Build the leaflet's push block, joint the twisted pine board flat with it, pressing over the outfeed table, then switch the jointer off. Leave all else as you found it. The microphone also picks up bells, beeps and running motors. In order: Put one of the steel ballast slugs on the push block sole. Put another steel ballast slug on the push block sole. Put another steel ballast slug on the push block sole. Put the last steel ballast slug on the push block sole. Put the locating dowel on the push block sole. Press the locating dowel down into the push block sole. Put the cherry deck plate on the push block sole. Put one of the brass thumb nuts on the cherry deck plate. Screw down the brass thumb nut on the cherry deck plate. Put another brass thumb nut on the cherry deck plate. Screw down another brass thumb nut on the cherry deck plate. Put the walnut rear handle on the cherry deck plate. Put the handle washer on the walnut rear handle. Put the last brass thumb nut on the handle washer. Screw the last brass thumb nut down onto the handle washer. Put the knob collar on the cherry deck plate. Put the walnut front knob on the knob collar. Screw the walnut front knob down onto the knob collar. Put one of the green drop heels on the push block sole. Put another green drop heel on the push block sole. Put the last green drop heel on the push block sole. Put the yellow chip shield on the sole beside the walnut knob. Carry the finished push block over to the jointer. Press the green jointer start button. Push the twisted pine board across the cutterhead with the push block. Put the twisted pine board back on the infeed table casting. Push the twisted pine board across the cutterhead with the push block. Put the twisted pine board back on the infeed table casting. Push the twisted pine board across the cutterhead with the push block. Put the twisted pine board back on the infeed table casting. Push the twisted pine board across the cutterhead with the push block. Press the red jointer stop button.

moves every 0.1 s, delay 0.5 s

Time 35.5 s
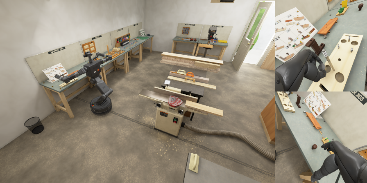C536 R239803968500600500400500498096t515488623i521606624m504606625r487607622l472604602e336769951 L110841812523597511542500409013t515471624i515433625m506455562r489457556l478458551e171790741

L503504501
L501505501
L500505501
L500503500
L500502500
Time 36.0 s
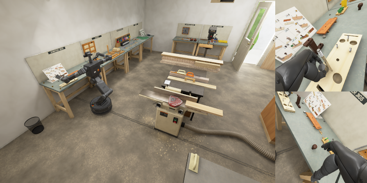C536 R239803968500600500400500498096t515488623i521606624m504606625r487607622l472604602e336769951 L112843813523597511542500409013t515471624i515433625m506455562r489457556l478458551e172790740

L500502500
L500503500
L500503500
hold
hold
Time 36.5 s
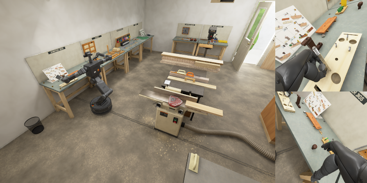C536 R239803968500600500400500498096t515488623i521606624m504606625r487607622l472604602e336769951 L113845813523597511542500409013t515471624i515433625m506455562r489457556l478458551e172791740

L499499500
hold
hold
hold
hold
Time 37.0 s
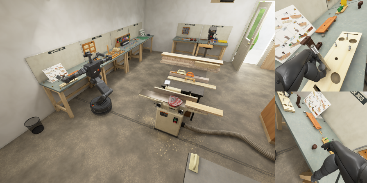C536 R239803968500600500400500498096t515488623i521606624m504606625r487607622l472604602e336769951 L113846813523597511542500409013t515471624i515433625m506455562r489457556l478458551e172792740

hold
Lt501490498i502510498
Lt500499500i500501500
Lt500501500i500499500
L500500500t500501500i500498500
Lt500502500i500498500
hold
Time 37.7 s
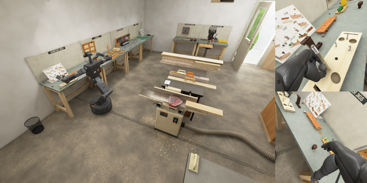C536 R239803968500600500400500498096t515488623i521606624m504606625r487607622l472604602e336769951 L113846813523597511542500409013t515471624i515433625m506455562r489457556l478458551e172792741

Lt500502500i500500499
hold
hold
Lt500502500i500500501
Li500500501
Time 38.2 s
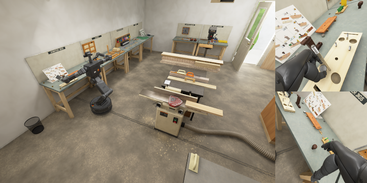C536 R239803968500600500400500498096t515488623i521606624m504606625r487607622l472604602e336769951 L113846813523597511542500409016t515474624i515430625m506455562r489457556l478458551e172792741

Lt500502499
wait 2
L500498500t500501501m500501502r500501501l500501501
L500495500t500500501
L499489500i500499500m500501504r500502502l500500502
L499482500m500500506r501503503l501501503
L500478500m500500506r500501506
L500479500m500500506l501501505
L500478500t500504500i500496500m500500502r500500504
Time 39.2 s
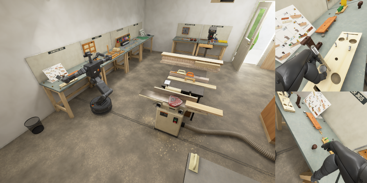C536 R239803968500600500400500498096t515488623i521606624m504606625r487607622l472604602e336769951 L113846813523597511542500409019t515477624i515430625m506455563r490457556l478459551e172792741

L500473500500498500500m500500502r500500502l500501504
L500464500500496500500m500500502r500500502l500500502
L500452499500494500500r500500502
L500444499500493500500r500500502l501500501
L500440500500493500500m500500501
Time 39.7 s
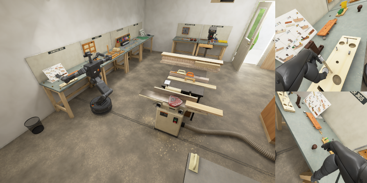C536 R239803968500600500400500498096t515488623i521606624m504606625r487607622l472604602e336769951 L113837813523597511542500409019t515477624i515429625m506456571r490459562l478460556e172789740

L500440500500493500500e497481500
L500441500500493500500e495478502
L499445504500493500500e493481506
L499453511500491499500
L497467525500488499500
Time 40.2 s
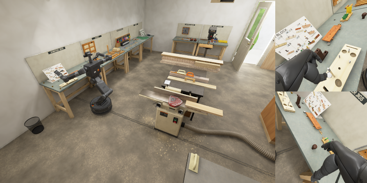C536 R239803968500600500400500498096t515488623i521606624m504606625r487607622l472604602e336769951 L113815813521597513550500413025t515481624i515425625m506456574r490460566l479461559e172783737

L495483542500485500500
L493495554500484500500
L493500558500483500500
L493500559500482500500
L494500557500482501500
